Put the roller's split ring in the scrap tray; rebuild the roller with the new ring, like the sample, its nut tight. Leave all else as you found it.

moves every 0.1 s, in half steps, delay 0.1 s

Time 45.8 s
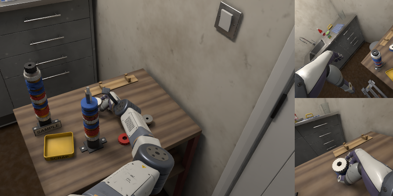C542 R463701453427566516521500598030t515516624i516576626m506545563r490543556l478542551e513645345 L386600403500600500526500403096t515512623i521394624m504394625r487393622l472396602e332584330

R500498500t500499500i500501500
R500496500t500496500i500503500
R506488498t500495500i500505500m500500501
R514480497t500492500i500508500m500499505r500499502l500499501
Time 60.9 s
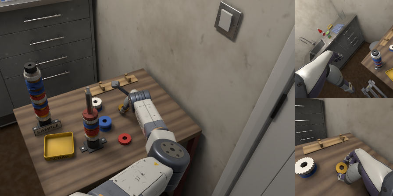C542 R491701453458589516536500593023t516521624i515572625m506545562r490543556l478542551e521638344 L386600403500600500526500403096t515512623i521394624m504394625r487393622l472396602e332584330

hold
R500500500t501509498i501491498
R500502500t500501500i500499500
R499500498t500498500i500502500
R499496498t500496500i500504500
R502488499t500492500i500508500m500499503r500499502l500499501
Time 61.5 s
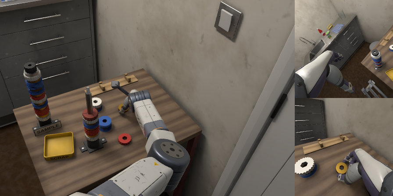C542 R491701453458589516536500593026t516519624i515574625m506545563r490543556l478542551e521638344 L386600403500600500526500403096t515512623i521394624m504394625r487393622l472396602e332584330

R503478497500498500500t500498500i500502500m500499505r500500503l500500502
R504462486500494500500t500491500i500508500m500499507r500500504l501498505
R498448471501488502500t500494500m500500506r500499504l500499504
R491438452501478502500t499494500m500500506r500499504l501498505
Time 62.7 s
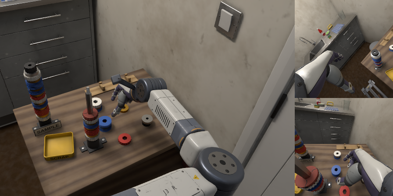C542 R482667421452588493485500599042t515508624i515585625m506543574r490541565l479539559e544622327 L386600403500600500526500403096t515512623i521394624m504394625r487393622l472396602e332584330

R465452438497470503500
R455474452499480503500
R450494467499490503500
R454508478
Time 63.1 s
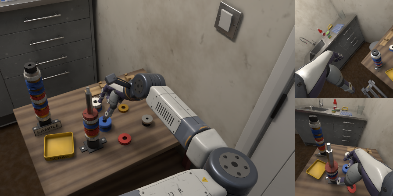C542 R473659408453587484468500595042t515508624i515585625m506543574r490540566l479539559e547616323 L386600403500600500526500403096t515512623i521394624m504394625r487393622l472396602e332584330

R461508486
R473508490
R485504495t500505500i500494500
R493502498t500511500i500488500
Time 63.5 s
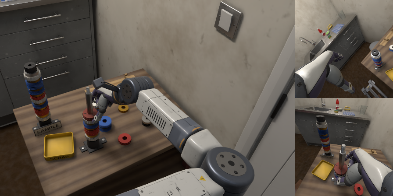C542 R467661406453587484467500594042t515508625i515585625m506543574r490540566l479539559e547617324 L386600403500600500526500403096t515512623i521394624m504394625r487393622l472396602e332584330

R496502499t500511500i500488500
Rt500510500i500493500
Rt500501500i500496500
Rt501508499i501490499m500500498r500500498l500501498
Rt502514498i502483497m500500497r500500497l500500497
R500500500t501516497i502482496m500500497l501500497
R499492498t501519497i502480496m500500497r500500497l501500497
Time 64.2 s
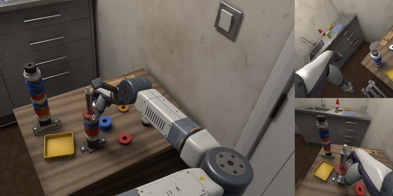C542 R466661406453586484467500594030t515515625i515576626m506544572r490540564l479539557e546618324 L386600403500600500526500403096t515512623i521394624m504394625r487393622l472396602e332584330

R499480498m500500497r500500497
R500454500t502518497m500500497l500500498
R500432500m500500497r500500497l500500498
R502414499
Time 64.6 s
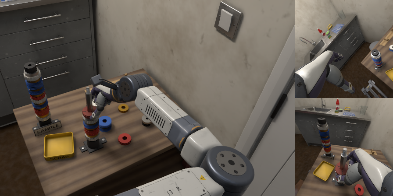C542 R466656406453586483467500594030t514515625i515576626m506544569r491540561l479539555e547617324 L386600403500600500526500403096t515512623i521394624m504394625r487393622l472396602e332584330

R499408498m500500497r500501497l500501498
R499408498500498500500
R500412500t501518497m500500497
R500432500m500501498r499501499l500501499
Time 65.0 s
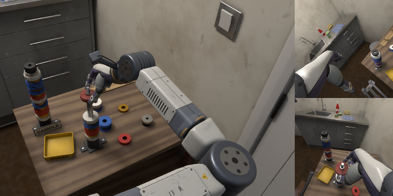C542 R466638406453587483467500594029t515516624i515576626m506544565r491541558l479540552e546613326 L386600403500600500526500403096t515512623i521394624m504394625r487393622l472396602e332584330

R500458500
R500480500
Rm500501499r500501499l500501499
hold
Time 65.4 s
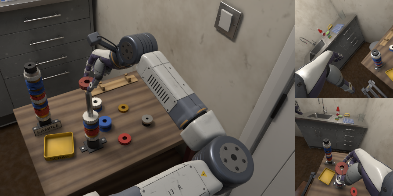C542 R466627405453587483467500594030t515516625i515576626m506545563r490541557l478541552e545612328 L386600403500600500526500403096t515512623i521394624m504394625r487393622l472396602e332584330

hold
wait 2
R490498497500506500500
R479494495500514500500
R460488489500524500500
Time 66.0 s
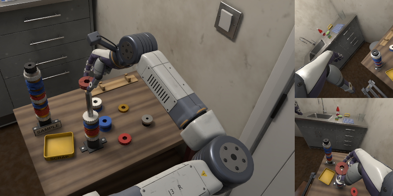C542 R465627405452587485469500595030t515516625i515576626m506545562r490542556l478542551e545612328 L386600403500600500526500403096t515512623i521394624m504394625r487393622l472396602e332584330

R443488484500530500500
R431494480500536500500
R429504479500538500500e474504535
R435524479500538500500
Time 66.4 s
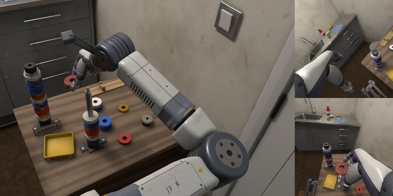C542 R455626403450587494488500599030t515516625i515576626m506545562r490542556l478542551e543613331 L386600403500600500526500403096t515512623i521394624m504394625r487393622l472396602e332584330

R445546482500538500500
R461574486500538500500
R475594490500538500500
R485608493500538500500
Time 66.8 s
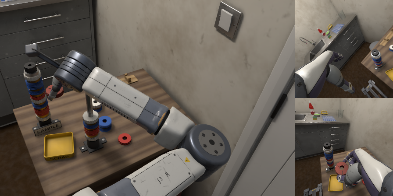C542 R443635399451587508516500599030t515516625i515576626m506545562r490542556l478542551e537617338 L386600403500600500526500403096t515512623i521394624m504394625r487393622l472396602e332584330

R488610496500538500500
R488612496500540500500e462560513
R489608498500540500500e458560513
R489610500500540500500e451564511
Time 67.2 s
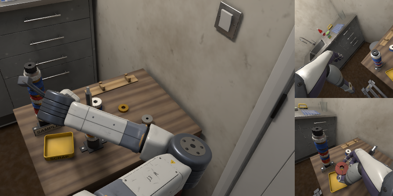C542 R440658399455587521543500590030t515516625i515576626m506545562r490542556l478542551e530629341 L386600403500600500526500403096t515512623i521394624m504394625r487393622l472396602e332584330

R490610501500538500500e447566506
R491600503502534499500e449562501
R492586503502528499500e455552499
R496562499500518500500e470534498
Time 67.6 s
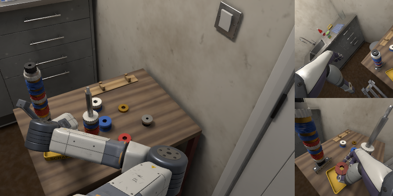C542 R438683399463586534568500574030t515516625i515576626m506545562r490542556l478542551e518645342 L386600403500600500526500403096t515512623i521394624m504394625r487393622l472396602e332584330

R497536499500508500500
R500514500
R500504500500502500500
hold
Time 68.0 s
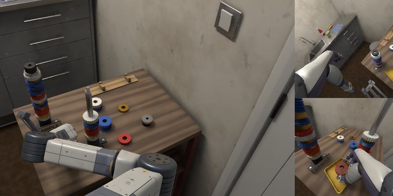C542 R438690399465586536572500570030t515516625i515576626m506545562r490542556l478542551e516647341 L386600403500600500526500403096t515512623i521394624m504394625r487393622l472396602e332584330

hold
R500506500
R500516500
R500528500
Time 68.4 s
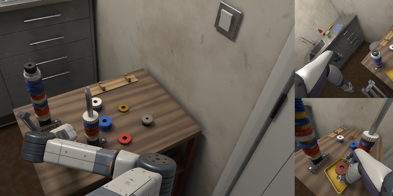C542 R438691399465586536572500569030t515516625i515576626m506545562r490542556l478542551e515648341 L386600403500600500526500403096t515512623i521394624m504394625r487393622l472396602e332584330

R498536501t500518497r500501500
R498534501
R499526498
R500518500
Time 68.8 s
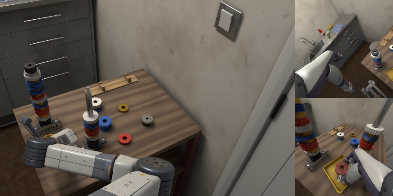C542 R437698400465586536572500569030t514516624i515576626m506545562r490543556l478542551e514651339 L386600403500600500526500403096t515512623i521394624m504394625r487393622l472396602e332584330

R500510500
R500504500
hold
hold
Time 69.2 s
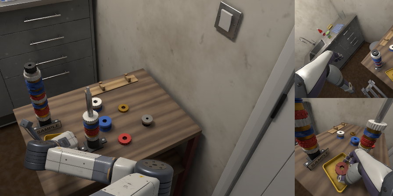C542 R437700399465586536572500569030t514516624i515576626m506545562r490543556l478542551e514651339 L386600403500600500526500403096t515512623i521394624m504394625r487393622l472396602e332584330

R500502500t500509499i501490499
Rt501500500i500499500
R500500500t500498500i500502500
R500496500t500496500i500504500
R503490497
R506480494e510486505
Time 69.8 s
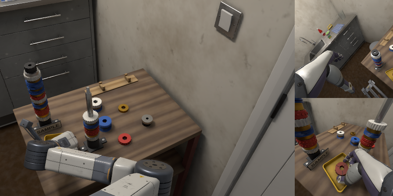C542 R438699399465586536572500569036t514512625i515580626m506545562r490543556l478542551e515651339 L386600403500600500526500403096t515512623i521394624m504394625r487393622l472396602e332584330

R511468490t501500500i500502500m500499505r500499502l500498504
R511456490t500497500i500505500m500498507r500498506l500499503
R503448503501502502500t500497500m500499508r500499504l501498506
R494442524503506501500t500497500m500500506r500499503l500500503
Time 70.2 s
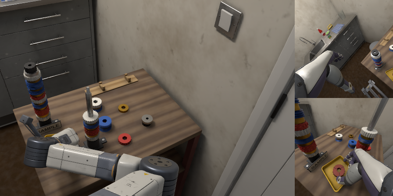C542 R440692397465586537572500569039t514510625i515583626m506544568r490541560l478541554e517648340 L386600403500600500526500403096t515512623i521394624m504394625r487393622l472396602e332584330

R485436546503506503500m500500505r500498503l500500503
R482434562503504503500r500498504l500500502e474476535
R494428568503500503500e488464532
R510422569503496503500
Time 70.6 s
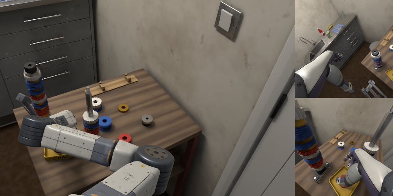C542 R437678408465585540575500566042t515508625i515585626m506544574r490539564l478540558e514645345 L386600403500600500526500403096t515512623i521394624m504394625r487393622l472396602e332584330

R524418566503492503500r500501501l500500501
R525416565503490503500r500501501
R528418566503490501500
R527420565503490501500l501499501e513456512
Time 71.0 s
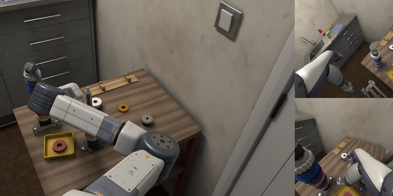C542 R441661422461583539571500571042t515508625i515585626m506544574r490540565l478540559e515636349 L386600403500600500526500403096t515512623i521394624m504394625r487393622l472396602e332584330

R533428558503488503500e519458506
R543438550503486503500e527464497
R562466531504482505500e550476474
R581492512505478507500e574480450
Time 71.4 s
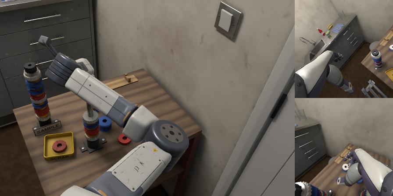C542 R451646434455581536562500578042t515508625i515585626m506544574r490540566l479539560e522627348 L386600403500600500526500403096t515512623i521394624m504394625r487393622l472396602e332584330

R594516496505476507500e588480430
R600524488505476507500
R589540481505484507500
R574554476505496507500
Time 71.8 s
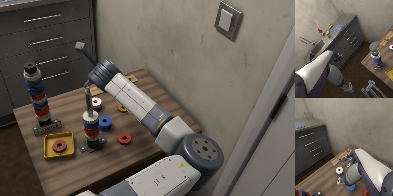C542 R468649433446578531550500587042t515508625i515585626m506544574r490540566l479539560e536623337 L386600403500600500526500403096t515512623i521394624m504394625r487393622l472396602e332584330

R556574467504508505500
R544586463501520504500
R535594460501526504500
R533594461503526503500
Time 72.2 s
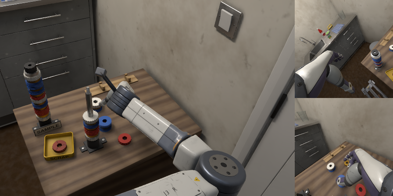C542 R480665426446576537557500582042t515508625i515585626m506544574r490540566l479539560e545622325 L386600403500600500526500403096t515512623i521394624m504394625r487393622l472396602e332584330

R538592459503522501500
R542584457503518503500e512504474
R548576457503514503500
R550568457503510503500
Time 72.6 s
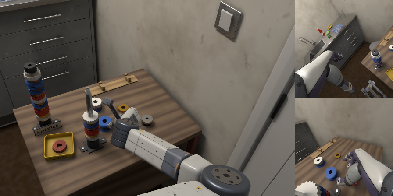C542 R488684417451574547569500573042t515508625i515585626m506544574r490540566l479539560e547625319 L386600403500600500526500403096t515512623i521394624m504394625r487393622l472396602e332584330

R540552464501506504500
R526532478501502504500
R513514489
R507506495
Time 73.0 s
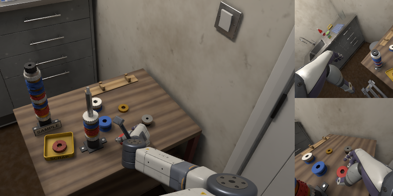C542 R496694411451572549571500570042t515508625i515585626m506544574r490540566l479539560e550624314 L386600403500600500526500403096t515512623i521394624m504394625r487393622l472396602e332584330

hold
hold
hold
R498506501
R497516503
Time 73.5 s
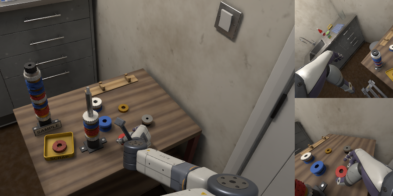C542 R496694411451572549571500570042t515508625i515585626m506544574r490540566l479539560e550623314 L386600403500600500526500403096t515512623i521394624m504394625r487393622l472396602e332584330

R495526504
R495532504
R497524503
R499514503t500505500i500496500
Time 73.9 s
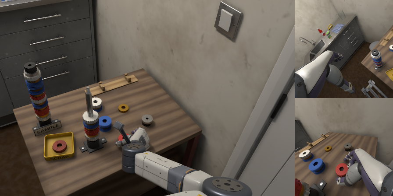C542 R495700411451572549571500570042t515508625i515585626m506544574r490540566l479539560e549627314 L386600403500600500526500403096t515512623i521394624m504394625r487393622l472396602e332584330

R498506501t500511500i500490500
R499504498t500511500i500489500
R500502500t500510500i500489500
Rt501500499i501496499
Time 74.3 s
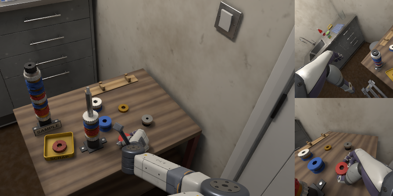C542 R495701412451572549571500570031t515514625i515577626m506544574r490540566l479539560e548629315 L386600403500600500526500403096t515512623i521394624m504394625r487393622l472396602e332584330

Rt501507499i502490498m500500498r500500498l500500498
Rt501514498i502484497m500500497r500500497
R500498500t501518497i502484497m500500497l501500497
R500490500t500520497i501483497m500500497r500500497
R500480500m500500497r500500497l501501497
R500462500t501519497i501482497m500500497
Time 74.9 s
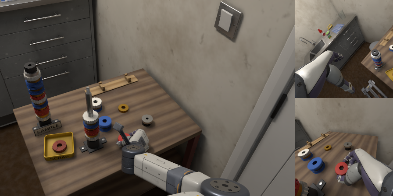C542 R495700412451572549571500570030t515515624i515575625m506544571r490540563l479539557e548629315 L386600403500600500526500403096t515512623i521394624m504394625r487393622l472396602e332584330

R498444501500498500500m500500497r500500497l500500498
R496424499500494500500t502518497m500500497l500500498
R493412498500490500500i503482496m500500497r500501497l500500498
R491402499500486500500
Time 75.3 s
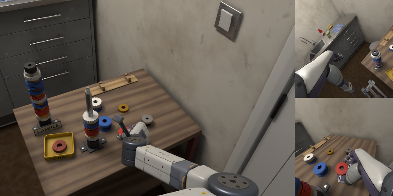C542 R495689412450572549570500572030t514515624i514576626m506544567r491540559l479540554e551622314 L386600403500600500526500403096t515512623i521394624m504394625r487393622l472396602e332584330

R489396500500484500500m500501497l500501498
R489394498500482500500
R489394498500482500500r499501499
R489394500500484500500
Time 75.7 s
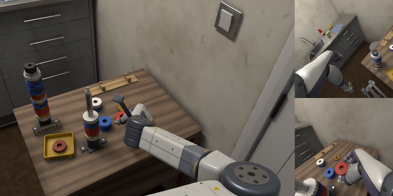C542 R492667411445572543561500579030t515515624i515575625m506545563r491541557l479541552e554608311 L386600403500600500526500403096t515512623i521394624m504394625r487393622l472396602e332584330

R489396500501484502500
R489394500501482502500r500501499l500501499
R487396498500482500500
R482402498500482500500
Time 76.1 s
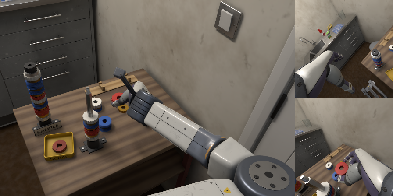C542 R490645411440572536552500586030t515515624i515575625m506545563r490542556l478541551e555599306 L386600403500600500526500403096t515512623i521394624m504394625r487393622l472396602e332584330

R473418495500482500500
R457448492500480500500
R438474488498478501500
R427494486498478501500
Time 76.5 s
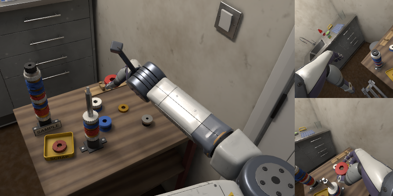C542 R484628409436572528539499592030t515515624i515575625m506545563r490542556l478542551e555599307 L386600403500600500526500403096t515512623i521394624m504394625r487393622l472396602e332584330

R427502486501480502500
R442506487501486502500e489530527
R462504490500490500500e493514517
R482500496e497506510
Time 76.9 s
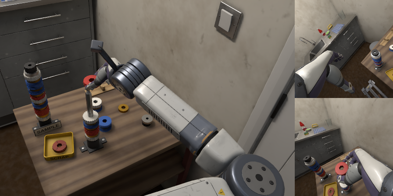C542 R469627406433572518526500596030t515515624i515575625m506545563r490542556l478542551e553608314 L386600403500600500526500403096t515512623i521394624m504394625r487393622l472396602e332584330

R496500499e499504503
Re500502500
hold
R500500500
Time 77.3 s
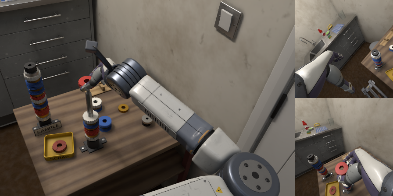C542 R467628405432572517524500597030t515515624i515575625m506545563r490542556l478542551e552609315 L386600403500600500526500403096t515512623i521394624m504394625r487393622l472396602e332584330

R500506500
R502512499
R502524499
R500532500
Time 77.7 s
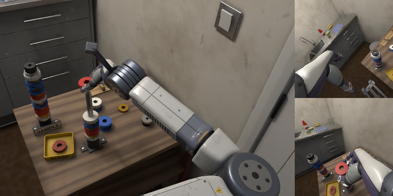C542 R467629405432572517524500597030t515515624i515575625m506545563r490542556l478542551e552609315 L386600403500600500526500403096t515512623i521394624m504394625r487393622l472396602e332584330

R500534500
R500530500
R500524500
R500514500
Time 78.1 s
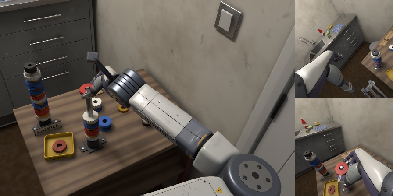C542 R467636405432572517524500597030t515515624i515575625m506545563r490542556l478542551e553609314 L386600403500600500526500403096t515512623i521394624m504394625r487393622l472396602e332584330

hold
hold
hold
R500520500
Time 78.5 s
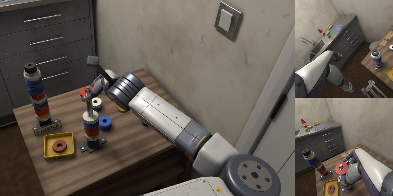C542 R467637405432572517524500597030t515515624i515575625m506545563r490542556l478542551e553609314 L386600403500600500526500403096t515512623i521394624m504394625r487393622l472396602e332584330

R500542500t503519497r500501500
R500566500
R500580500
R500580500
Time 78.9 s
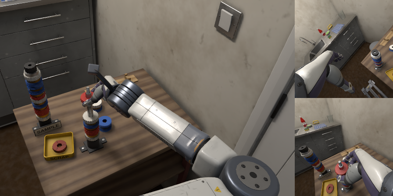C542 R467645405432572517524500597030t516515624i515575625m506545563r490543556l478542550e552610314 L386600403500600500526500403096t515512623i521394624m504394625r487393622l472396602e332584330

R499568498
R499546498
R500524500
hold
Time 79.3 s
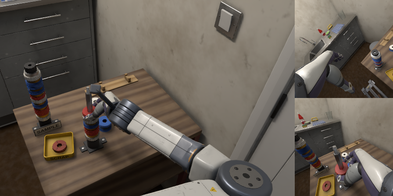C542 R467660405432572517524500597030t516515624i515576625m506545563r490543556l478542550e552615314 L386600403500600500526500403096t515512623i521394624m504394625r487393622l472396602e332584330

R500502500
hold
hold
Rt500509499i500491499
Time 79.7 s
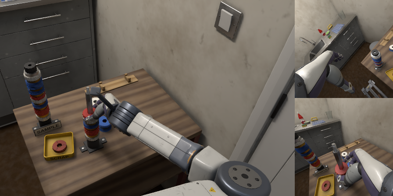C542 R467661405432572517524500597030t516515624i515575625m506545563r490543556l478542550e552615314 L386600403500600500526500403096t515512623i521394624m504394625r487393622l472396602e332584330

R500502500t499500500i500500501
R500500500t500498500i500502500
R502496499t500496500i501504500
R511494496t500492500i500508499m500499503r500499502l500499501
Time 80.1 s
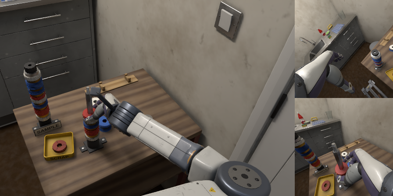C542 R467661405432572517524500597033t516513625i515578626m506545563r490543556l478542550e552615314 L386600403500600500526500403096t515512623i521394624m504394625r487393622l472396602e332584330

R523492494i500508500m500499506r500497503l500498505
R543490491t500497500i500505500r500499505l500499504
R561492491499500498500t500501500i500499500m500500509r500498509l501499508
R566508502498502494500t500507500i500493500m500500506r500499506l501499505
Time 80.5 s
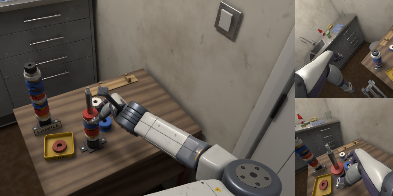C542 R474659404433572517524500597043t516507625i515586626m506544568r490541560l478540555e553609312 L386600403500600500526500403096t515512623i521394624m504394625r487393622l472396602e332584330

R563530516497504492500t499505500i499497500r500499505l501499504
R555548536498504488500t500505500i500496500r500500501l500500501
R544558552497504486500t500511499i501490499m500500498r500501498l500501498
R526558572495506487500t500501500i500497500m500500501r500501500l500501500
